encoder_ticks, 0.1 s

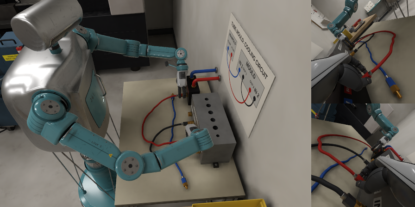R joints 59 25 -53 59 93 -73 -74, 533 -132 60, 2 9 -100, -2 100 9, 11, tips 18 38 123, 22 63 126, 3 64 126. L joints 56 28 -47 58 91 -78 -79, 531 180 60, 1 -9 -100, 2 100 -9, 10, tips 20 -35 124, 22 -61 126, 1 -60 127. Torso joints 372. Base. Camera 396 -700 921, -1 69 -72, 100 -5 -6
2714,2330,1441,2719,3104,1220,1200,11,18,38,123,22,63,126,3,64,126,2685,2365,1518,2709,3086,1159,1154,10,20,-35,124,22,-61,126,1,-60,127,372,0,0,2048

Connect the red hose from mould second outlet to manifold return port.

2723,2318,1442,2695,3097,1227,1198,0,21,74,102,20,34,112,5,46,119,2697,2355,1519,2688,3076,1169,1153,0,21,-73,102,19,-32,112,5,-41,117,373,0,0,2048
